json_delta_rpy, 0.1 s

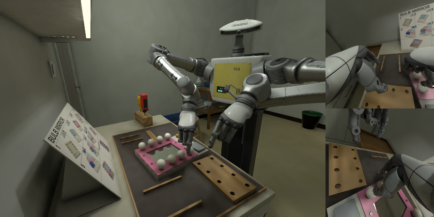R 591 91 92, 8 4 -100, 84 53 9, 24, tips 14 23 133, 16 79 135, 7 47 80, -11 43 71. L 585 204 166, 22 -29 -93, -96 -24 -16, 46, tips 12 -8 134, 16 -94 136, 7 -47 80, -11 -43 71. Base. Camera 1000 444 426, -59 -75 -29, -77 63 -5

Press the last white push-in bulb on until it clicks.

{"right": {"position": {"x": -0.2, "y": 0.0, "z": -1.4}, "grip": 0.24}}
